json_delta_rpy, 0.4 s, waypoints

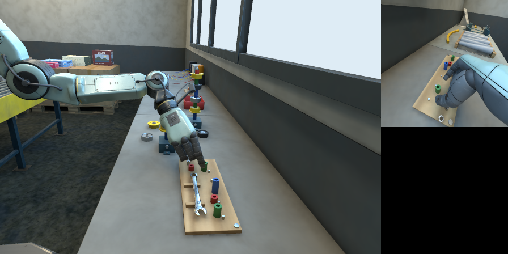R 764 -64 58, 46 0 -89, 0 -100 0, 34, tips 19 19 149, 19 92 150, 8 52 89, -13 48 80. Camera 621 -691 394, 16 92 -35, 99 -16 5

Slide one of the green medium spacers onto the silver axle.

{"arm": {"position": {"x": 13.0, "y": -0.6, "z": -24.5}, "grip": 0.21, "thumb": {"thumb_x": 0.4, "thumb_y": 5.7, "thumb_z": 0.0}, "index": {"index_x": 0.6, "index_y": -9.3, "index_z": 0.0}, "middle": {"middle_x": -0.7, "middle_y": 0.5, "middle_z": -0.7}, "ring": {"ring_x": 0.0, "ring_y": 0.0, "ring_z": 0.1}}}
